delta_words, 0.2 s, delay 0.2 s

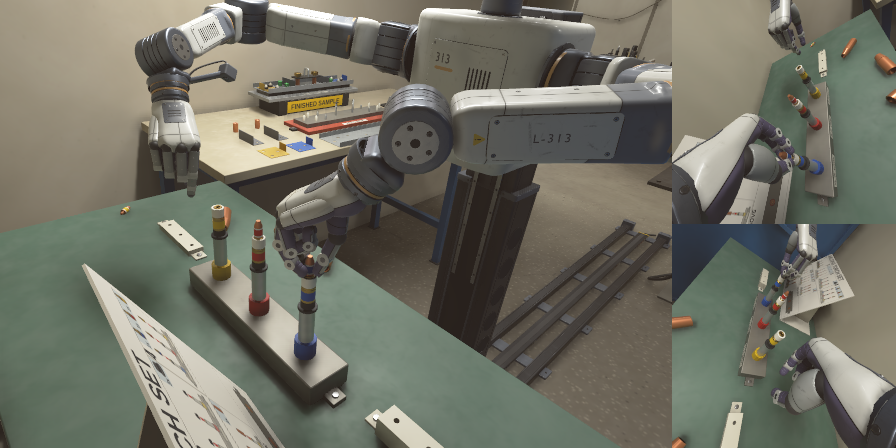R -228 329 714, 0 100 1, 36 1 -93, 12, tips 15 28 124, 15 66 126, 7 43 74, -10 41 66, -22 39 59. L -8 318 474, 0 100 -1, 95 0 -31, 2, tips 15 -38 124, 24 -55 125, 6 -55 125, -10 -42 56, -22 -41 51. Base. Camera 502, 3 48 88, 100 -7 0

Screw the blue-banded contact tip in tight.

R away 1t500500500i501501500m500500500l500500500 L left 1 near 1 cw 45 close 2t501488495i498507497m500506497r500500500l500500500 B500500500
